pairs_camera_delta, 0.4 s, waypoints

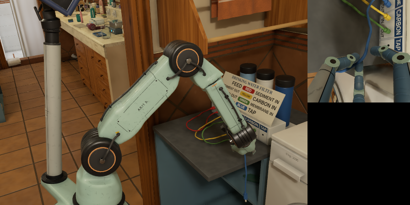R 375 184 1267, 30 30 91, 90 -41 -16, 18, tips 0 -6 146, 30 17 147, -8 5 146. Base. Camera 1487, -7 -91 -41

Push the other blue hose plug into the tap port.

position x=-10 y=-45 z=-10 rotation rx=-0.4 ry=-0.3 rz=+0.1 grip=-15 thumb thumb_x=+0 thumb_y=+2 thumb_z=-1 index index_x=+0 index_y=+0 index_z=+0 middle middle_x=+5 middle_y=-3 middle_z=-2
